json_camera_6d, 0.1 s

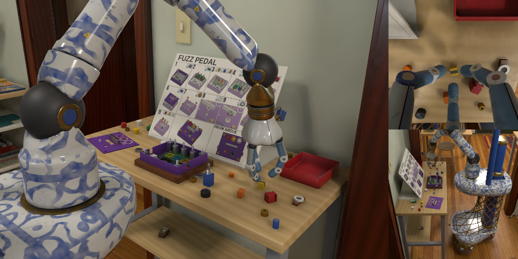R 165 102 864, 10 90 43, 32 38 -87, 27, tips 0 -22 147, 19 11 147, -19 11 147. Base. Camera 432, 0 -94 -34
{"arm": {"position": [0.165, 0.102, 0.864], "rotation": [0.942, -0.223, 0.252, 0.322, 0.379, -0.868], "gripper": 0.027, "thumb": [0.000, -0.022, 0.147], "index": [0.019, 0.011, 0.147], "middle": [-0.019, 0.011, 0.147]}, "base": [0.000, 0.000, 0.000]}

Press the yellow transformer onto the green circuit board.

{"arm": {"position": [0.165, 0.113, 0.867], "rotation": [0.942, -0.224, 0.252, 0.322, 0.379, -0.868], "gripper": 0.028, "thumb": [0.000, -0.021, 0.147], "index": [0.019, 0.011, 0.147], "middle": [-0.019, 0.011, 0.147]}, "base": [0.000, 0.000, 0.000]}
